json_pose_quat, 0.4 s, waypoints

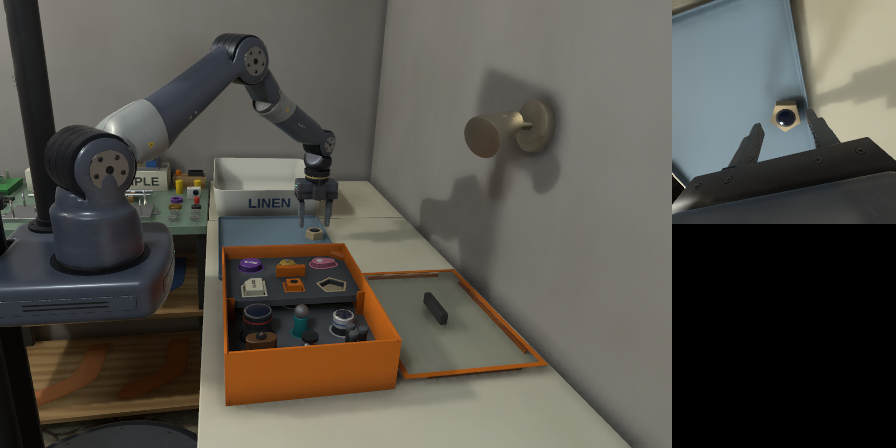R 523 369 50, -1 -1 -100, 100 4 -1, 62. Base. Camera 269 -869 533, 23 90 -36, 97 -22 7
{"arm": {"position": [0.523, 0.369, 0.050], "rotation": [0.000, -0.692, -0.722, 0.007], "gripper": 0.062}, "base": [0.000, 0.000, 0.000]}

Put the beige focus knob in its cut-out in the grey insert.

{"arm": {"position": [0.524, 0.369, 0.030], "rotation": [0.000, -0.692, -0.722, 0.001]}}
